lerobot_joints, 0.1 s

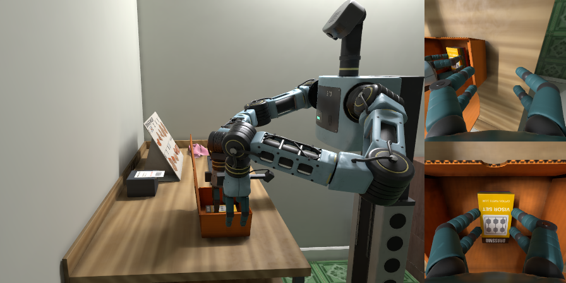R joints 75 -10 -92 52 78 -81 -28, 486 96 47, 0 -1 -100, -3 100 -1, 49, tips 19 -31 130, 19 34 131, -19 33 131, -19 -32 131. L joints 31 58 -24 99 85 -95 -64, 465 298 130, 1 -38 -93, -3 93 -38, 67, tips 19 41 131, 19 -42 131, -19 -42 131, -19 42 131. Torso joints 754. Base. Camera 547 1083 490, -3 -98 -22, -100 3 -1
{"right_j1.pos": 74.7, "right_j2.pos": -10.1, "right_j3.pos": -92.5, "right_j4.pos": 52.2, "right_j5.pos": 77.7, "right_j6.pos": -81.2, "right_j7.pos": -28.4, "right_grip.pos": 43, "right_thumb_x.pos": 18.6, "right_thumb_y.pos": -31.2, "right_thumb_z.pos": 130.4, "right_index_x.pos": 18.6, "right_index_y.pos": 33.5, "right_index_z.pos": 131.0, "right_middle_x.pos": -18.6, "right_middle_y.pos": 32.8, "right_middle_z.pos": 130.8, "right_ring_x.pos": -18.6, "right_ring_y.pos": -32.0, "right_ring_z.pos": 131.0, "left_j1.pos": 30.9, "left_j2.pos": 58.1, "left_j3.pos": -24.0, "left_j4.pos": 99.4, "left_j5.pos": 84.5, "left_j6.pos": -94.6, "left_j7.pos": -63.7, "left_grip.pos": 60, "left_thumb_x.pos": 18.5, "left_thumb_y.pos": 41.5, "left_thumb_z.pos": 131.1, "left_index_x.pos": 18.6, "left_index_y.pos": -41.6, "left_index_z.pos": 131.3, "left_middle_x.pos": -18.6, "left_middle_y.pos": -41.6, "left_middle_z.pos": 131.3, "left_ring_x.pos": -18.6, "left_ring_y.pos": 41.6, "left_ring_z.pos": 131.0, "t1.pos": 754.5, "forward.pos": 0.0, "left.pos": 0.0, "turn_left.pos": 0.0}

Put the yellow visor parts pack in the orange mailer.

{"right_j1.pos": 74.8, "right_j2.pos": -9.7, "right_j3.pos": -92.4, "right_j4.pos": 52.7, "right_j5.pos": 77.7, "right_j6.pos": -81.3, "right_j7.pos": -28.3, "right_grip.pos": 30, "right_thumb_x.pos": 18.6, "right_thumb_y.pos": -19.6, "right_thumb_z.pos": 127.9, "right_index_x.pos": 18.6, "right_index_y.pos": 13.1, "right_index_z.pos": 126.4, "right_middle_x.pos": -18.6, "right_middle_y.pos": 13.0, "right_middle_z.pos": 125.9, "right_ring_x.pos": -18.6, "right_ring_y.pos": -12.5, "right_ring_z.pos": 126.9, "left_j1.pos": 30.9, "left_j2.pos": 58.1, "left_j3.pos": -24.0, "left_j4.pos": 99.4, "left_j5.pos": 84.5, "left_j6.pos": -94.6, "left_j7.pos": -63.7, "left_grip.pos": 60, "left_thumb_x.pos": 18.5, "left_thumb_y.pos": 41.7, "left_thumb_z.pos": 131.1, "left_index_x.pos": 18.6, "left_index_y.pos": -42.0, "left_index_z.pos": 131.3, "left_middle_x.pos": -18.6, "left_middle_y.pos": -42.1, "left_middle_z.pos": 131.5, "left_ring_x.pos": -18.6, "left_ring_y.pos": 42.4, "left_ring_z.pos": 131.2, "t1.pos": 754.5, "forward.pos": -0.1, "left.pos": 0.2, "turn_left.pos": 0.0}
